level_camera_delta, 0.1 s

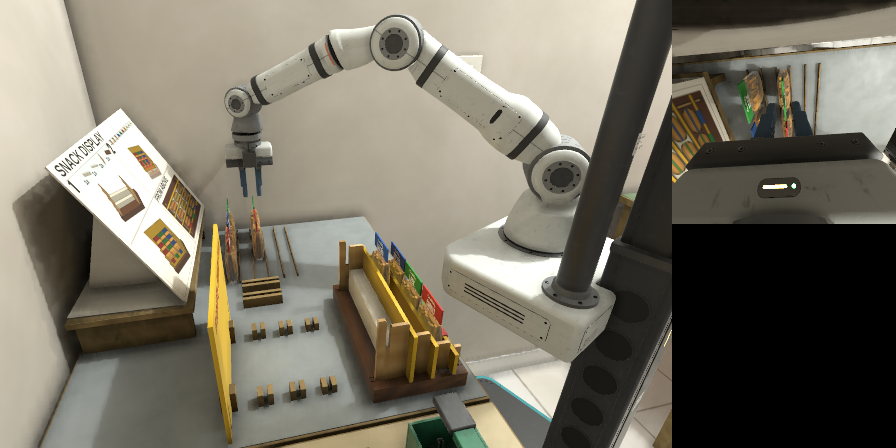R -214 401 983, 0 100 0, 97 1 23, 23. Base. Camera 537, 0 45 89, 100 0 0

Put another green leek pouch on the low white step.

R500523501500500500500 B500500500
